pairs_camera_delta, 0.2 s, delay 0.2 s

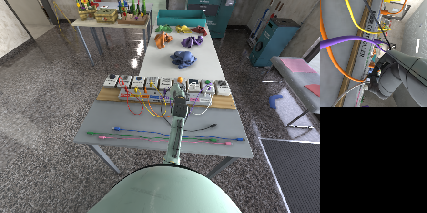R 157 -96 862, 66 -21 72, -64 -67 39, 0, tips 21 41 129, 25 67 132, 8 54 75, -13 52 67. Base. Camera 678, 0 -63 -77

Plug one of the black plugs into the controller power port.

position x=+5 y=-3 z=+4 grip=+1 thumb thumb_x=+2 thumb_y=+9 thumb_z=-4 index index_x=+1 index_y=-9 index_z=-5 middle middle_x=+0 middle_y=+0 middle_z=+1 ring ring_x=+0 ring_y=+0 ring_z=+0 | base forward=+0 left=+0 turn_left=+0.0
